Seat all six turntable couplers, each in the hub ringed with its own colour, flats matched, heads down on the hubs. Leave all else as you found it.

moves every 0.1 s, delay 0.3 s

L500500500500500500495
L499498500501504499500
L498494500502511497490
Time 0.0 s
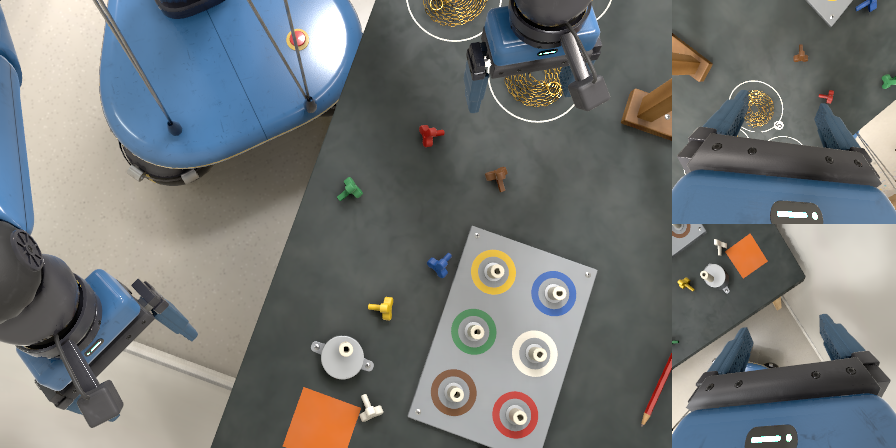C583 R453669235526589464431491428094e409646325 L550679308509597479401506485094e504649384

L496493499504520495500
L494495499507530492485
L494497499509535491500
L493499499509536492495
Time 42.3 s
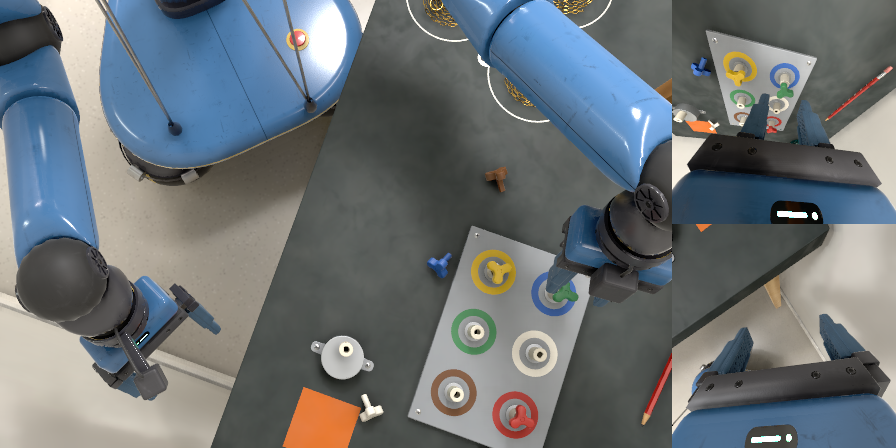C583 R453704235526589464431491428094e409681325 L564683254495596472594494465041e530656337

L501503500510526494500
L501502500507519495500
L501502500505512497500
L501502500503507498500
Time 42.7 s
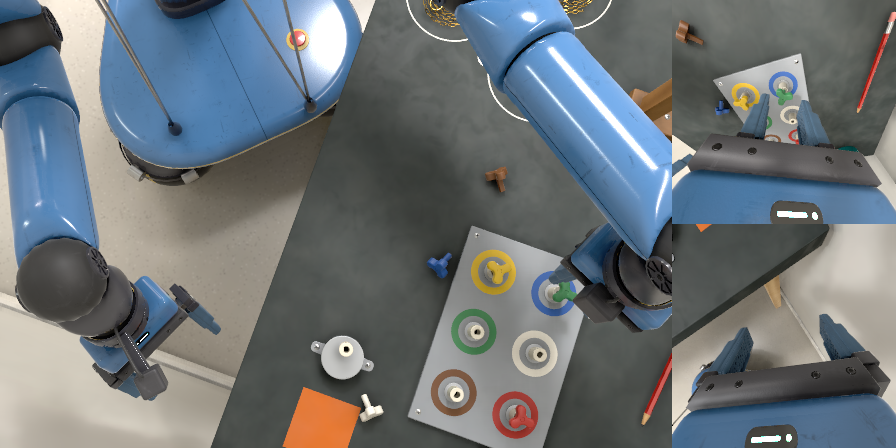C583 R453704235526589464431491428094e409681325 L565684254496600493566497425041e532645328

hold
hold
hold
hold
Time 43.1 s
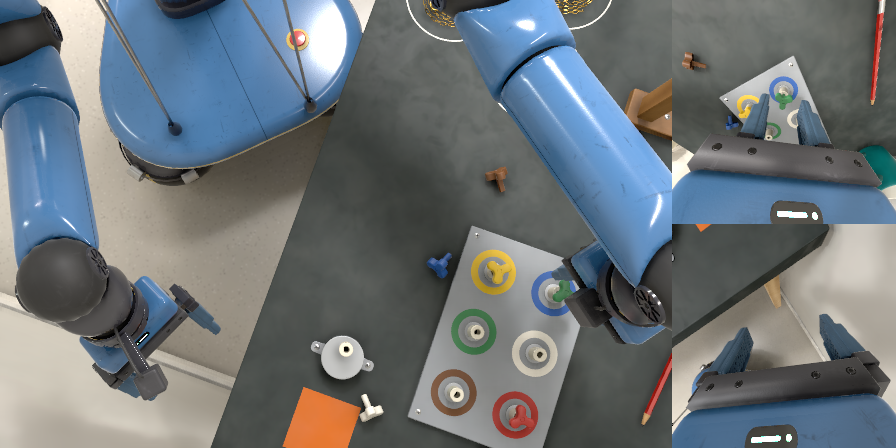C583 R453704235526589464431491428094e409681325 L565685254500600500552500415041e531640325

hold
L500504500
L500509500
L500514500499500500500
L500516500
L499513500
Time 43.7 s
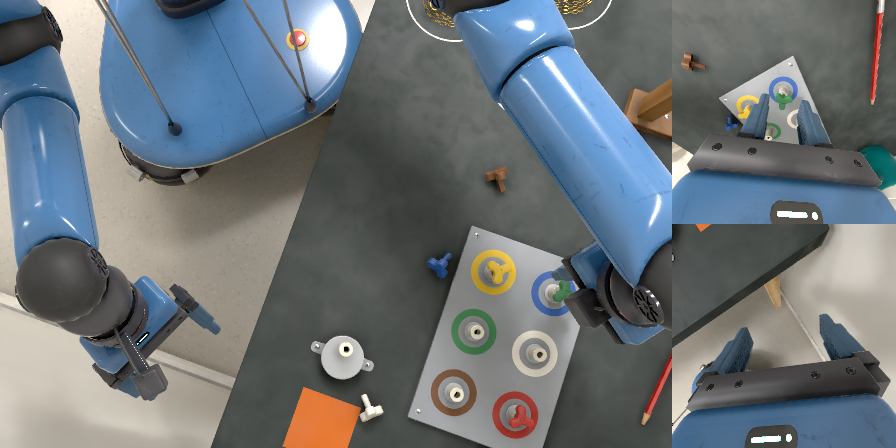C583 R453704235526589464431491428094e409681325 L565686254500600500552500415041e531640325

L499508500
L500504500
L500502500
hold
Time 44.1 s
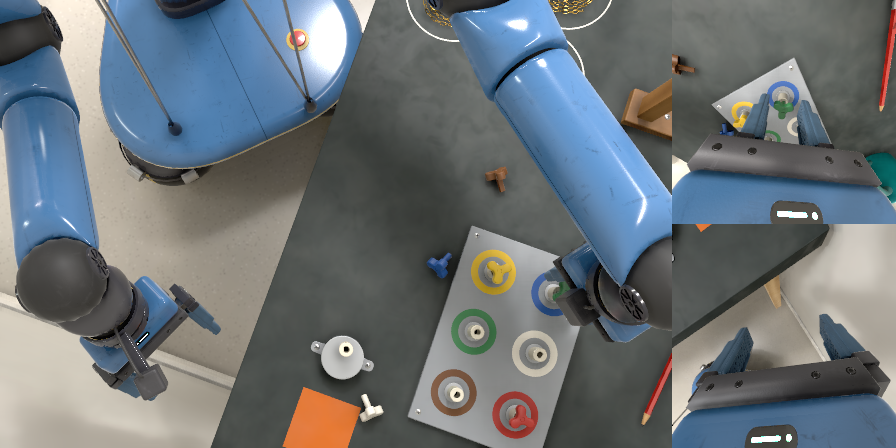C583 R453704235526589464431491428094e409681325 L565692254500600499552499415041e531642326

hold
L500500501500499501483
hold
L500499500500500500500
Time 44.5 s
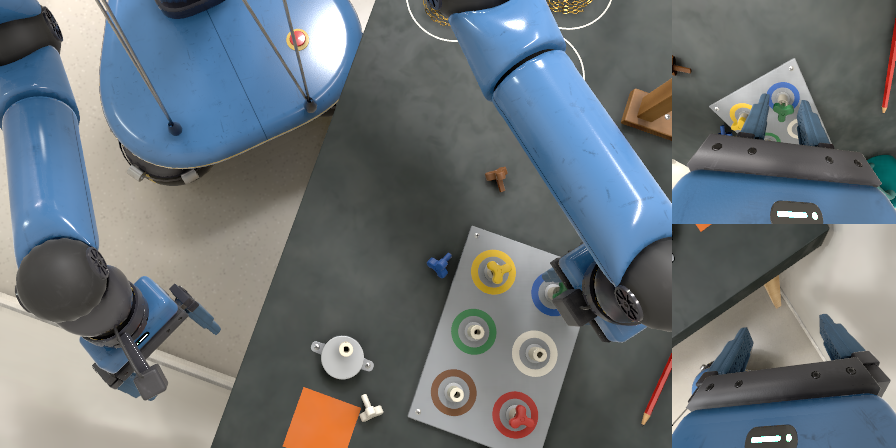C583 R453704235526589464431491428094e409681325 L565693254500600499552499415041e530642326

hold
hold
hold
hold
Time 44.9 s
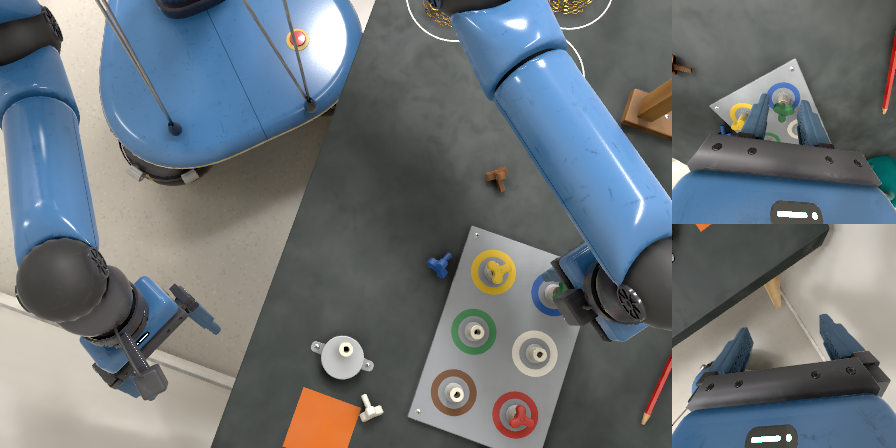C583 R453704235526589464431491428094e409681325 L565693254499600499553500415039e531642326

L500497501
L500494501
L500490500
L500486500
L500485500
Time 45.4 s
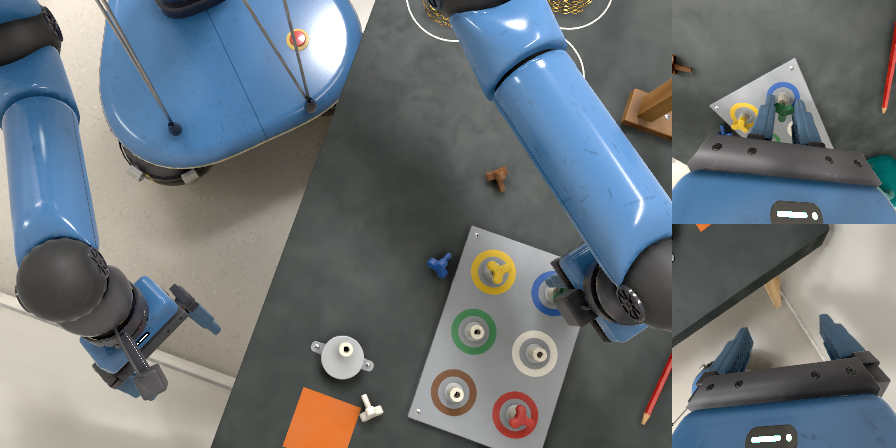C583 R453704235526589464431491428094e409681325 L565693254499600499553500415027e531642326

L500487500
L500492500
hold
hold
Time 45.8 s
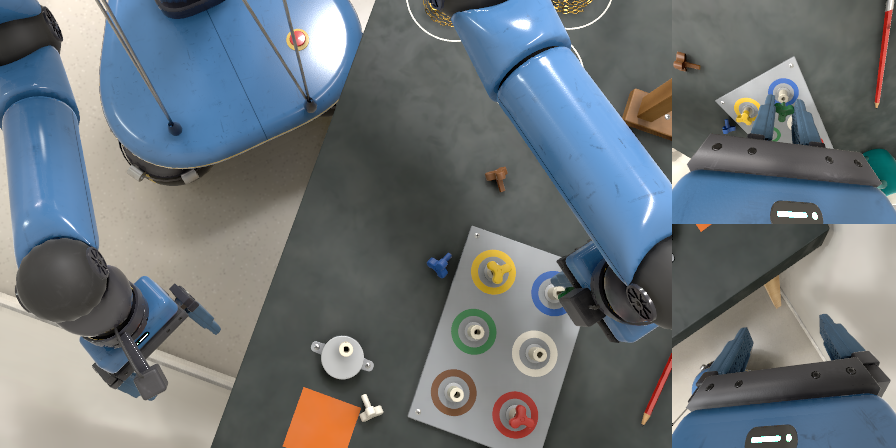C583 R453704235526589464431491428094e409681325 L565688254500600499553499415027e531641325

L498496499500493500500
L495492498500485500500
L492492497500476500500
L490495496500468500500
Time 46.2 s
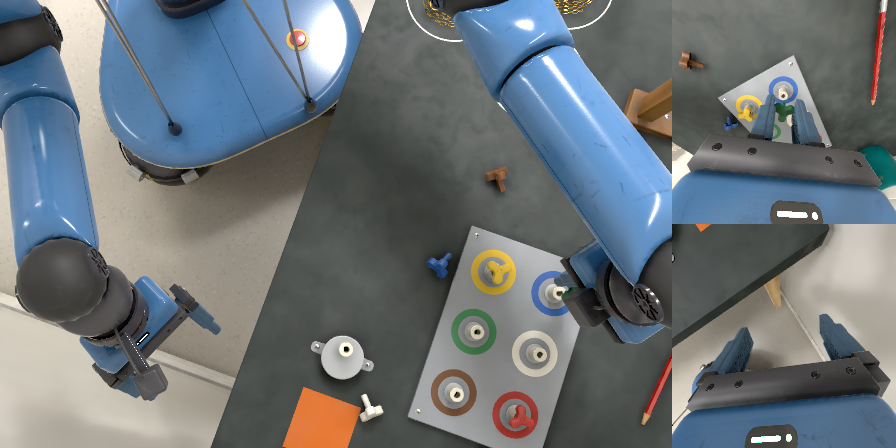C583 R453704235526589464431491428094e409681325 L565686254499600499553500415027e531641325

L489497495500465500500
L489498495500464500500
L490498495501464500500
L489499496501464500500
